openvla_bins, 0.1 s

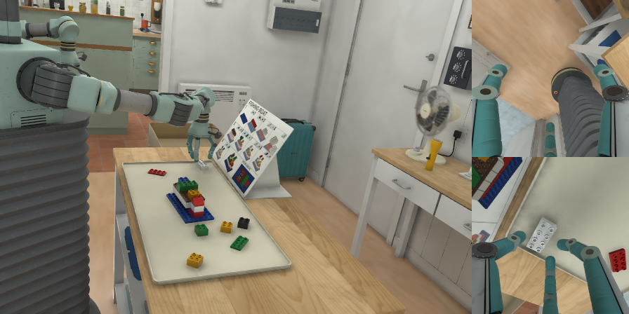R -153 -2 1653, -12 93 35, -90 5 -43, 47, tips 0 -52 147, 18 11 148, -18 11 148. L -712 -304 1763, -12 93 35, 99 8 10, 142, tips 0 82 147, 71 -41 147, -71 -41 147. Base. Camera 648, 12 -93 -35

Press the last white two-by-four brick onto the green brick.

128 128 128 128 128 128 66 128 128 128 128 128 128 128 128 128 128 128 128 128 128 128 255 128 128 128 128 128 128 128 128 128 128 128 128
